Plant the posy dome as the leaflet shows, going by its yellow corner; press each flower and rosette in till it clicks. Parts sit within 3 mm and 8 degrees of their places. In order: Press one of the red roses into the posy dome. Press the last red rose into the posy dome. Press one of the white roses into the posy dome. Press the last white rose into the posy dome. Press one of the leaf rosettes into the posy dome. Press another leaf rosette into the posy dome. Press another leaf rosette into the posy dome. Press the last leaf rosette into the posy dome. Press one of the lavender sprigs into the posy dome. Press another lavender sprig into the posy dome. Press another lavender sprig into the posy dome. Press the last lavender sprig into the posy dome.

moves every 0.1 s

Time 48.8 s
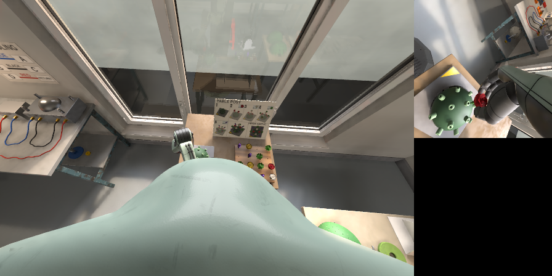C560 R467700345542587526409542507033t520529648i531582650m507581649r486552568e496663255

R500503501501500501500
R501504501
R502504500
R502505499
R502505499
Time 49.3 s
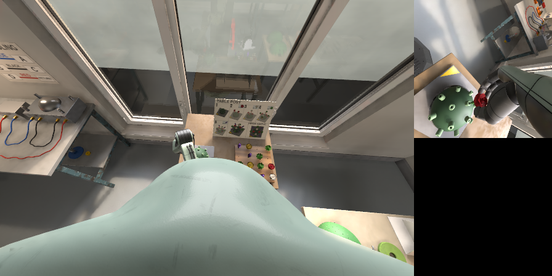C560 R467702345541587527409541508033t520529648i531582650m507581649r486552568e496663254

R502505500
R502504500
R503504500
R503505500
R502505500
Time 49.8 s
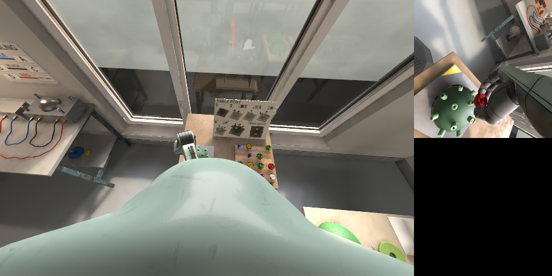C560 R469704345541587527409541508033t520529648i531582650m507581649r486552568e497663253

R502504500
hold
hold
R500500500
hold
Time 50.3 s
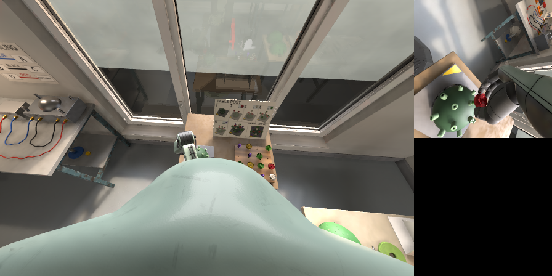C560 R469705345541587527409541508033t520529648i531582650m507581649r486552568e497663253

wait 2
Rt503533489i498481494m500486495
hold
R500501500500499500500t501517496i499490498m500493498
Rt500500501i499500500m499500500
R501501500499499500500t500499500i500501500m500501500
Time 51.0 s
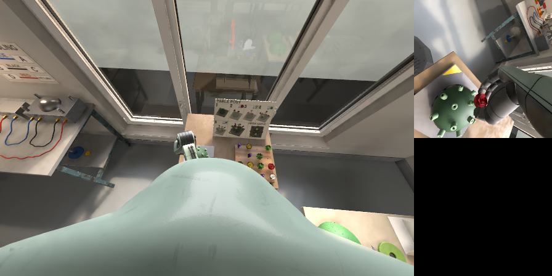C560 R469705345541587527409541507036t519527649i530583650m507581650r486552568e497663253

R501501500i500501500
Rt500500499i500501500m500501500
R500500500i500501500m500501500
R499495500t500496500i500505500m500505500r500500501
R497488499t500492500i500508500m501510500r500498505
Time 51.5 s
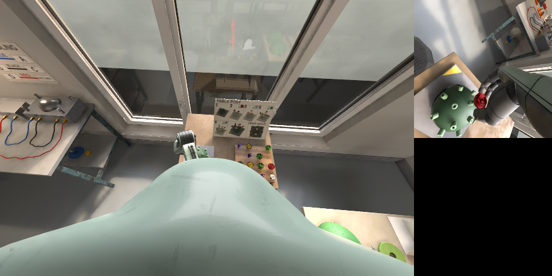C560 R468703345541587527409541506042t519525648i531587650m507585650r486552568e496663253

R498482498500501501500m501509500r500497508
R503478495499503502500t500496500m501505500r500497508
R512477492498505504500t501500500r500499506
R523480489497508506500t500501500r500500504
R533485487496510507500r500500503
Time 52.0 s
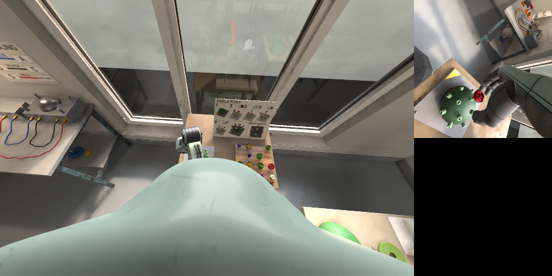C560 R475692340536591520407534514054t519520648i530593650m508592650r486548578e497663253

R539491487496511508500
R542495487497511508500
R542499489498511507500
R541503491498511506500
R543505492498511505500
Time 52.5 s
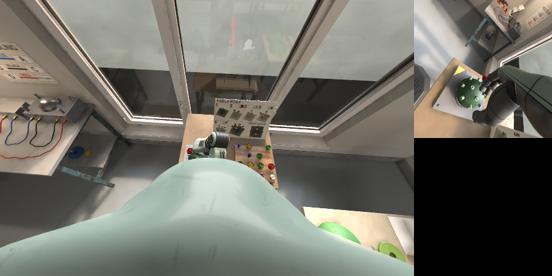C560 R498691333524597510407520532054t519520648i530593650m508592650r487548580e498664246

R545507493499511505500
R546508494499511504500
R548510495500512503500
R550512495501512503500
R552513496501512502500
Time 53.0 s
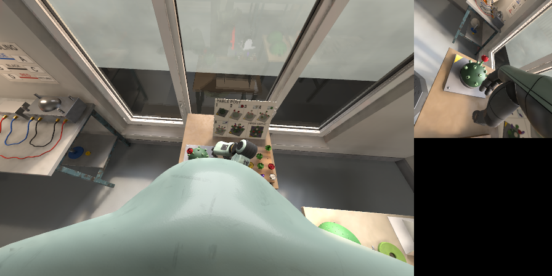C560 R524696330516598506415511552054t519520648i530593650m508592650r487548580e497664247

R553513497502512501500
R553513497503511500500
R553513497503511500500
R554513497503511499500
R554513497503510498500
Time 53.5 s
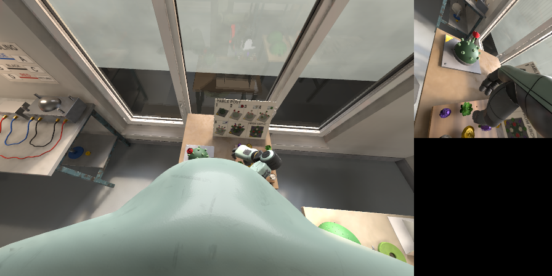C560 R553703328515598509428505569054t519520648i530593650m508592650r487548580e503663253

R553512498503509498500
R553510498503509498500
R554509498503508498500
R554510498503507498500
R554510497502507498500
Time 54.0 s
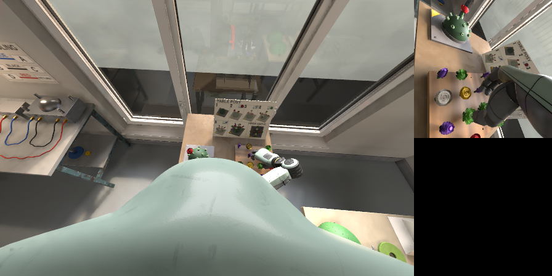C560 R583709327518598512439501579054t519520648i530593650m508592650r487548580e517661259

R553509497502506498500
R548510498502505498500
R541512498502504498500
R529512499
R517511500500501498500
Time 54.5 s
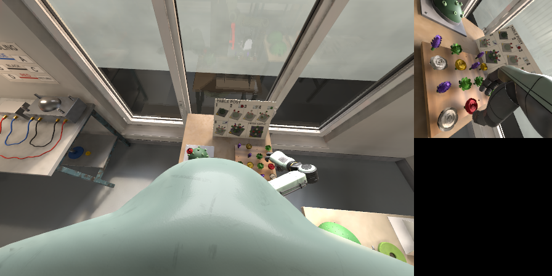C560 R604714326520597514445499583054t519520648i530593650m508592650r487548580e533656263

R507507500
hold
hold
R499504499
R499509498500501500500
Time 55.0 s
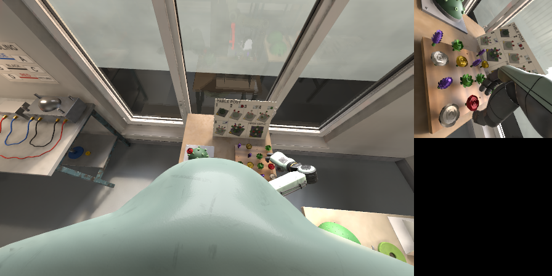C560 R606717325522597514445500584054t519520648i530593650m508592650r487548580e535656263

R500513498
R500514499t500501500i500497499m500498500
R500513500t500505500i500494499m500495500
R500510500i500494500
R500506500m500495500
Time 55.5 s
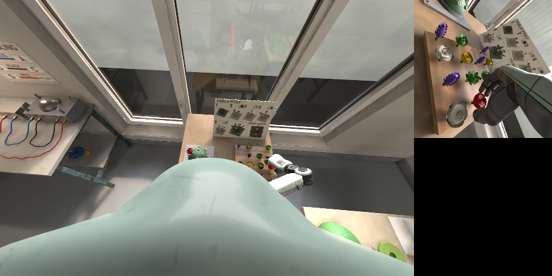C560 R606724325522597514446500584044t519524648i530587650m508588650r487548580e535656263

R500504500t500503500i500496500m500495500
Rt500503500i500495500m500495500
Rt500503500i500495500m500495500
Rt500504500i500495500m500495500
Rt500499500i500501500m500495500
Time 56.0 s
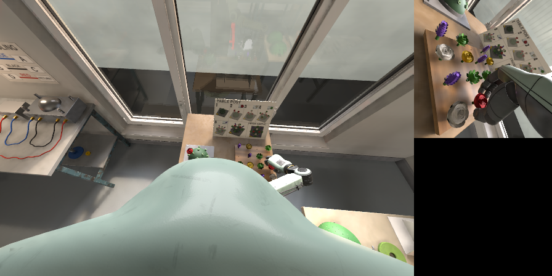C560 R606725325522597514446500584037t519526649i531582650m508581650r487548580e535656263

Rt501506499i500496499m500498499
Rt502519496i499490497m500493497r500501497
R500498500t502526494i499487497m500491496r500500496
R500495500
R499492500t502524494i498487497m499489496r500500497
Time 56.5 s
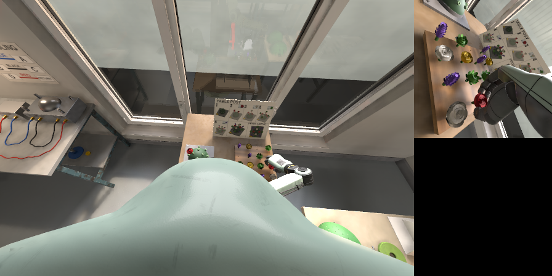C560 R606723325522597514446500584034t520528648i531582650m508581649r487548576e535656263

R499490500r500500497
R500485500t502524493i498487496r500500497
R500482500t502525493i498486496m500489496r500501497
R501483500m500488496r500501497
R500486500t502527492i498485496r500501497
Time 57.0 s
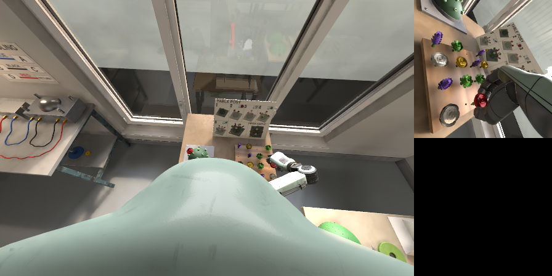C560 R606715325522597514446500584033t519528648i531581650m508580649r486550571e534656263

R500492501t503529491i498484495m500486495r500501497
Rt503530491
R500500500r500501498
Rt503531490i497483495r500502498
R500498500t503532490m499485494
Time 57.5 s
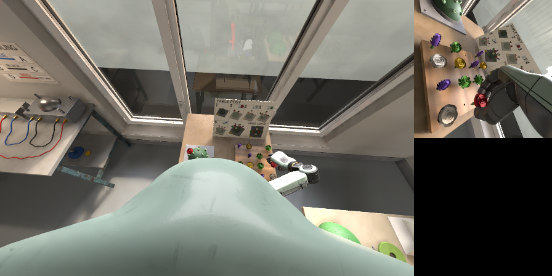C560 R605713325522597514446500584033t519529648i532581650m508580649r486552567e534656263

R498493500t503533490
R494486501
R483481503501499500500
R472479504501498501500
R462481505501497502500
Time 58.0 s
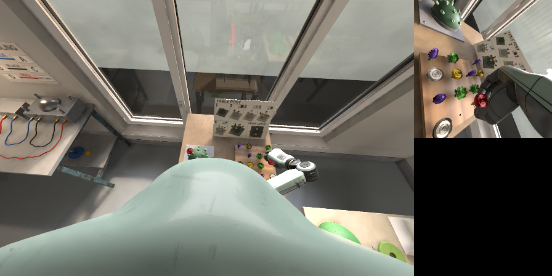C560 R596704326521597515444499583033t519529648i531581650m507580649r486552567e528658262

R456484507501497503500
R453488508502496503500
R452491507502494504500
R451494507502493505500
R451495508502493505500
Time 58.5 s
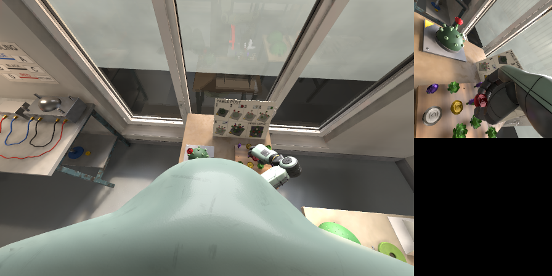C560 R569699331514597520437493577033t519529648i531581650m507580649r486552567e514662257

R452496508503492506500
R451497508503491507500
R452498508503490507500
R452498508503490508500
R452499508502490509500
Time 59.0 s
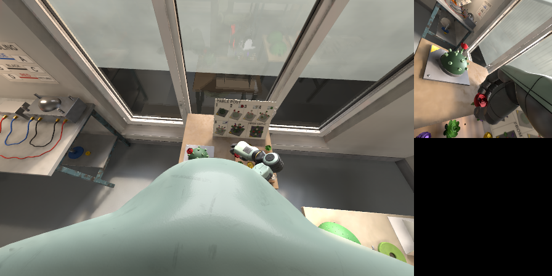C560 R542697336498597525426482564033t519529648i531581650m507580649r486552567e504663253

R453500509502490509500
R453500509501490509500
R453499508500490510500
R452499508500491512500
R453500508500492512500
